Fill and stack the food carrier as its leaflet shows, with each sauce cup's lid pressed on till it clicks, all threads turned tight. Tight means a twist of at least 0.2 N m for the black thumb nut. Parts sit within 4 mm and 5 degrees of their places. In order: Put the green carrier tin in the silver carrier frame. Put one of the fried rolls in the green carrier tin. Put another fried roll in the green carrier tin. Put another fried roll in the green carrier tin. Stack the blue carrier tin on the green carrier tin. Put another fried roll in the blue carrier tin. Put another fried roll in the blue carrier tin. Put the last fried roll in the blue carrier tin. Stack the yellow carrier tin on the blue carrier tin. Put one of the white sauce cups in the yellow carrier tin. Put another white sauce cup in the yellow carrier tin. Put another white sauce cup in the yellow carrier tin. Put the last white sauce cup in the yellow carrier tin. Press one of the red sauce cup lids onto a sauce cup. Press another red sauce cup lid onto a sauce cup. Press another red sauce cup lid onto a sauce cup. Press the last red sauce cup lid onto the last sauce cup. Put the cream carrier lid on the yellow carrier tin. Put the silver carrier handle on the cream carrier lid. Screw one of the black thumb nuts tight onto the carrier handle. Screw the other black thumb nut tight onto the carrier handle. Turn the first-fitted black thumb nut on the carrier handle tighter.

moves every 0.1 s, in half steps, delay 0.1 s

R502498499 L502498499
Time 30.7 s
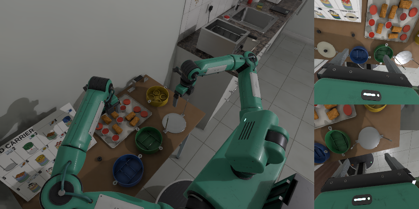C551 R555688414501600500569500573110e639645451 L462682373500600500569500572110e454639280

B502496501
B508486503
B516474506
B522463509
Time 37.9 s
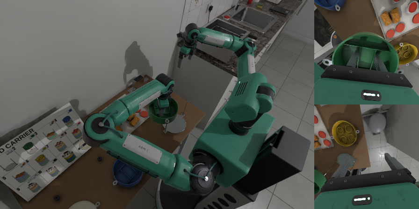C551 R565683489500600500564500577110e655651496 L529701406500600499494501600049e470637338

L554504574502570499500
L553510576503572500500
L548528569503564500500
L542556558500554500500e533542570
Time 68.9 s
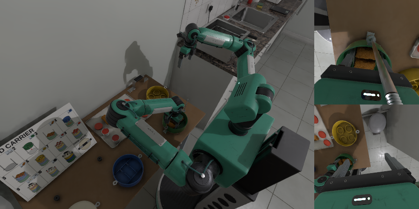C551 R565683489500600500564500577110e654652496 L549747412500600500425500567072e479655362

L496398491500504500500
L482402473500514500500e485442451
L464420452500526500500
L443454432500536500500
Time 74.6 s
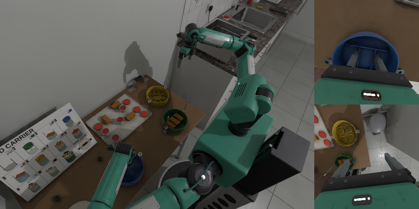C551 R565682489500600500564500577110e654652496 L485744339500600500563500578049e473667250

L525396533500502500500
L535404549
L544418564
L553432576e465438599
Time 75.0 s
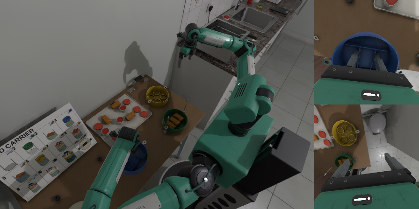C551 R565682489500600500564500577110e654652496 L492723350500600499563501578049e468658261

L557450582500502500500e470438616
L561460587e476444624
L564466590e485452632
L564468590502502499500e494456628
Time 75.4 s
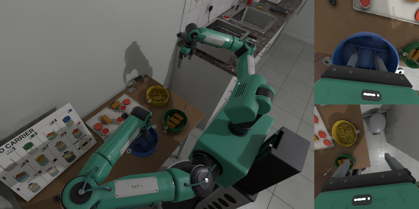C551 R565683489500600500564500577110e654652496 L503715366499600499564501577049e464647280

L564470590e505460625
L564470590e512466622
L564470590502502499500e521470620
L562470591e527472615
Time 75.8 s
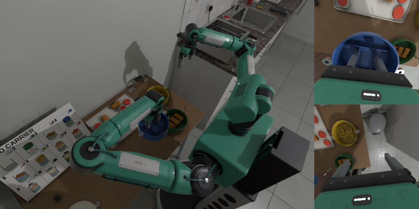C551 R565683489500600500564500577110e654652496 L518708389500600499565501576049e466636315

L562470591e534476610
L562470588503502500500e540480605
L562472588e545484602
L561476590e548490596
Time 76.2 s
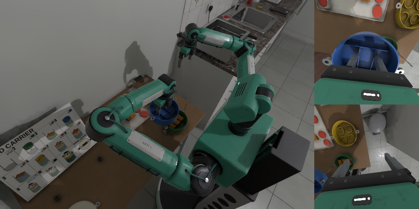C551 R565683489500600500564500577110e654652496 L530703407500600499566501575049e472632333

L560492588e551502597
L559516584502502499500e550514592
L545550566e539530581
L530576545e525542562
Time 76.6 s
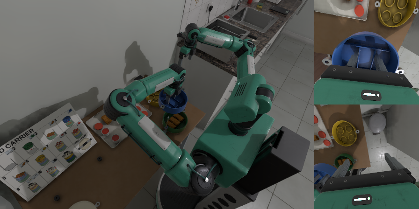C551 R565683489500600500564500577110e654652496 L544706427500600499566501575049e485633358

L514576522
L505558506
L499532498
hold
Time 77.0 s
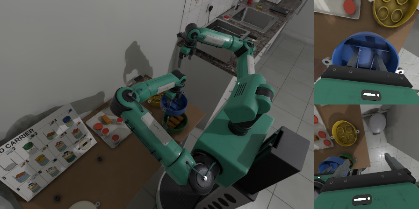C551 R565683489500600500564500577110e654652496 L546719431500600500566500575049e486639364

L500498497
hold
hold
hold
L499498496
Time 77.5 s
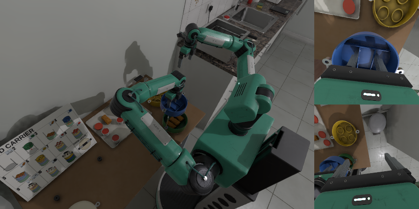C551 R565683489500600500564500577110e654652496 L546719431500600500566500575049e486640364

L498498494
hold
hold
hold
L512496483500502500500
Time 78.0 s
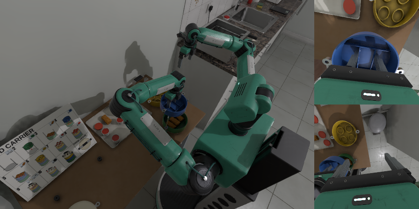C551 R565683489500600500564500577110e654652496 L546719431500600500566500575049e485640364

L524498472
L530498467500502500500
L529498468
L519502475500502500500
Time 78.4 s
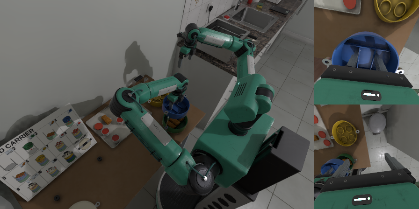C551 R565683489500600500564500577110e654652496 L551720425500600500567500574049e486639364

L511508484500502500500
L506512491
L502510496
L500506497
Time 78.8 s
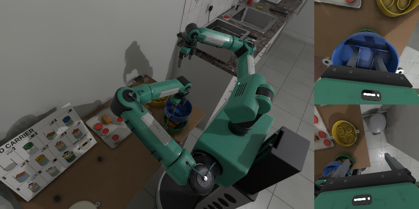C551 R565683489500600500564500577110e654652496 L553722423500600500568500573049e486639364

hold
hold
hold
L500522497e503508508
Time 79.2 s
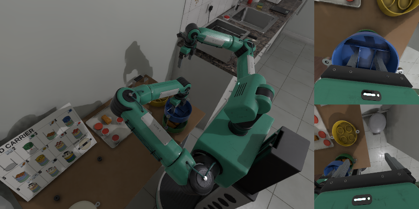C551 R565683489500600500564500577110e654652496 L553723423500600500568500573049e486640364

L500550497
L500564497
L500564497
L500554497
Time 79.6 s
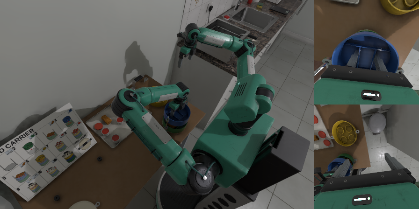C551 R565683489500600500564500577110e654652496 L553736423500600500568500573049e486646368

L500538497
L500518497
hold
hold
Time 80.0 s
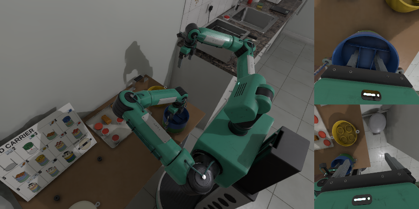C551 R565683489500600500564500577110e654652496 L553742423500600499568500573049e486650369

L500498497
L500500497
hold
hold
L500496497
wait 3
L500500497500500500514
hold
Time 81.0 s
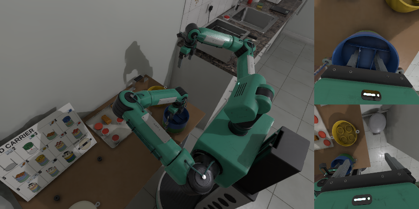C551 R565683489500600500564500577110e654652496 L553742423500600500568500573049e486650369

hold
hold
L500486497
L500458497
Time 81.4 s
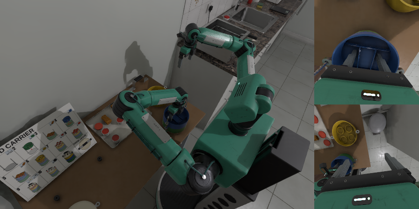C551 R565683489500600500564500577110e654652496 L553741423500600499568500573063e486649369

L494430499500496500500
L483408498500488500500
L460414500500474500500
L424460503500450500500e472474451
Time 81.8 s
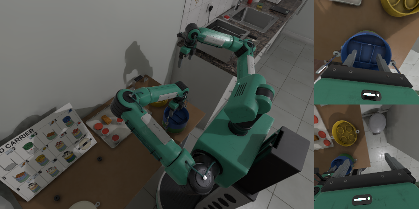C551 R565683489500600500564500577110e654652496 L550725423500600500563500578063e484640362

L395504504500432500500
L385528505500428500500
L386536506501426502500
L390538504501426502500
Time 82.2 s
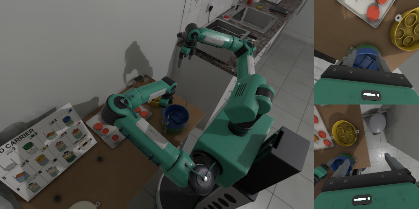C551 R565683489500600500564500577110e654652496 L528727424500600499518501598063e476642351

L390538504501428502500e474520469
L388538505501428502500e479520476
L390538504501428502500e480522477
L390538504500428500500e483526481
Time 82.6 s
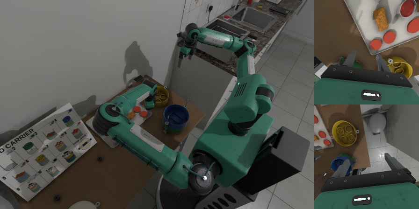C551 R565683489500600500564500577110e654652496 L503736426500600499462501592063e471646345

L401532505501436502500
L421524502501448502500
L449516499501466502500
L476508498501484502500
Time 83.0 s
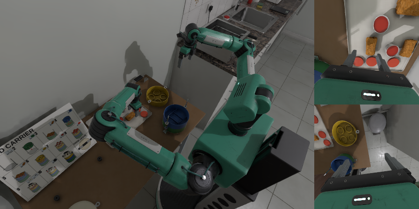C551 R565683489500600500564500577110e654652496 L485742427500600499428501569063e469649342

L494500499
hold
hold
hold
